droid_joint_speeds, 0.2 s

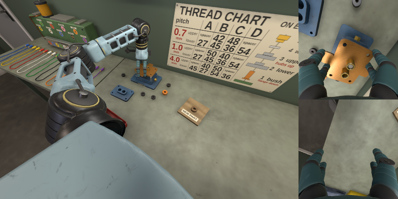R joints 168 50 -147 116 -47 87 172, 376 -248 270, -2 0 -100, 66 75 -1, 112, tips 19 -66 131, 19 66 131, -19 66 131, -19 -66 131. L joints 54 75 -45 85 -100 98 48, 461 492 88, 0 0 -100, 74 67 0, 108, tips 19 63 131, 19 -61 131, -19 -53 132, -19 52 132. Torso joints 682. Base. Head 47 52. Camera 105 56 515, 41 44 -80, 73 -68 0

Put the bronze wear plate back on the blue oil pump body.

[0.00, 0.00, 0.00, 0.00, 0.00, 0.00, 0.00, 0.00, 0.000, 0.000, 0.000, 0.000, 0.000, 0.000, 0.000, 0.000, 0.000, 0.000, 0.000, 0.000, -0.04, -0.01, -0.02, 0.00, -0.01, -0.06, 0.01, 0.16, 0.000, 0.000, 0.000, 0.000, 0.000, 0.000, 0.000, 0.000, 0.000, 0.000, 0.000, 0.000, 0.000, 0.000, 0.000, 0.00, 0.00, 0.00]
